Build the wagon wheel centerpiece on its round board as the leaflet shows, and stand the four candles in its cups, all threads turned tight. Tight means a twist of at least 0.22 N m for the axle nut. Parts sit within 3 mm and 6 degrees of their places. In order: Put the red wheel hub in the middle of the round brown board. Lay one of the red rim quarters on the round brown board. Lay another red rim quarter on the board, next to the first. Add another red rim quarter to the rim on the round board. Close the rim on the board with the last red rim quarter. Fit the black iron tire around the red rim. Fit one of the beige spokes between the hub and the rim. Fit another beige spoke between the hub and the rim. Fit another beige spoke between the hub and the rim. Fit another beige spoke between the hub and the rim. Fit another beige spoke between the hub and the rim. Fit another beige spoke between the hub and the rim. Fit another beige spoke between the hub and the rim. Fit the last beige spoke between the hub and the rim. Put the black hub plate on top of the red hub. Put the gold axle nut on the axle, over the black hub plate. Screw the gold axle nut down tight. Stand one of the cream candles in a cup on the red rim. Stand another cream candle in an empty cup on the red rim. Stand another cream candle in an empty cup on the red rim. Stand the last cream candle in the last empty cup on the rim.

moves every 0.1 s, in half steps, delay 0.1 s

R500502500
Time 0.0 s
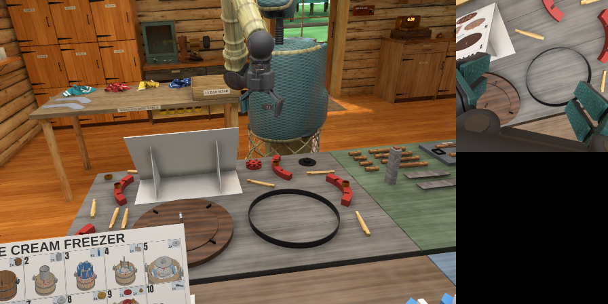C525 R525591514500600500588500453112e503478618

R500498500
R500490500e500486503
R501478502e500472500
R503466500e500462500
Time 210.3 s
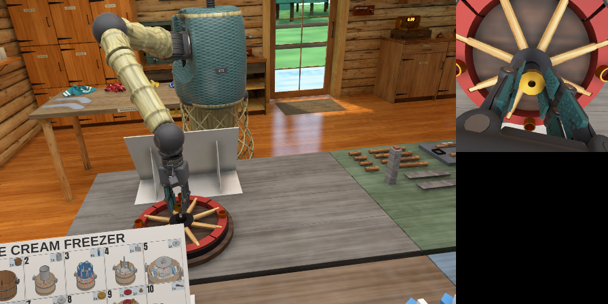C525 R454645458500600500401500514031e398520540

R501510502
R500512500
R500512500
R501512502
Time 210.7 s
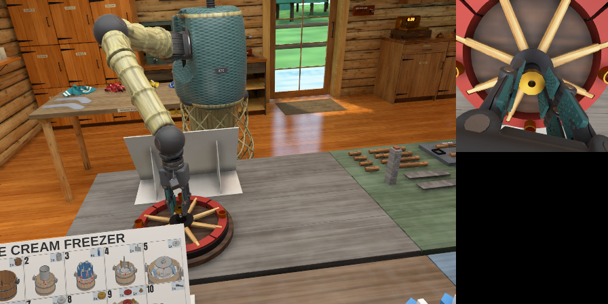C525 R454647458500600500401500514031e399521540

R501512502
R501512502
R501512502
R500508500
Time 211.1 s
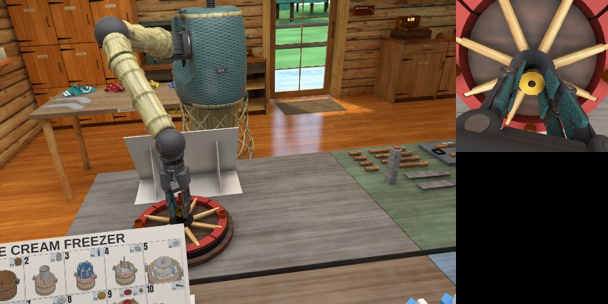C525 R454650458500600500401500514031e400523539

hold
hold
R501502502500544500490
R501502502500588500500e523478501
R501502502498604501500
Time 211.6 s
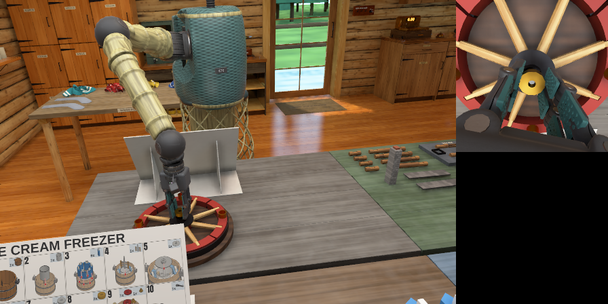C525 R454650458500600500404500527031e401522539

R501502502498606501500
R500502503500604500500e534474500
R500502503501606502500
R498502501501604502500
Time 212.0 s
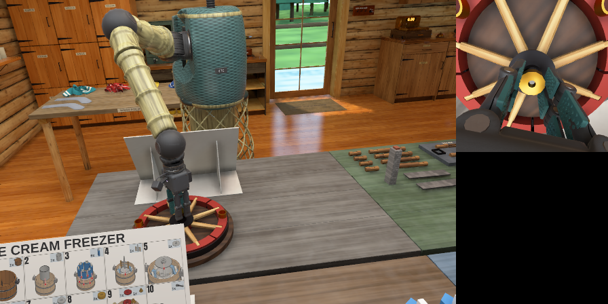C525 R454650458500600499444501583031e408517539

R500502503500604500500
R500502503501604502500
R500502503501604502500
R500502503501606502500e548482505
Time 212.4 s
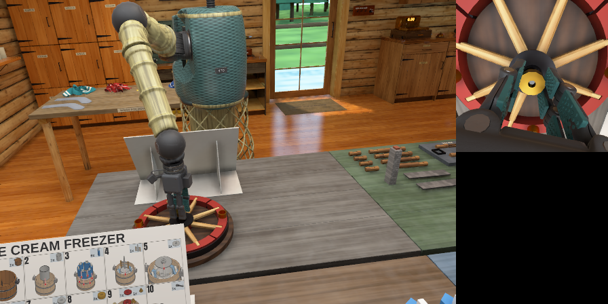C525 R454650458500600499529501596031e418512539

R500502503501606502500
R500502503500604500500
R498502501500604500500
R498502501501604502500
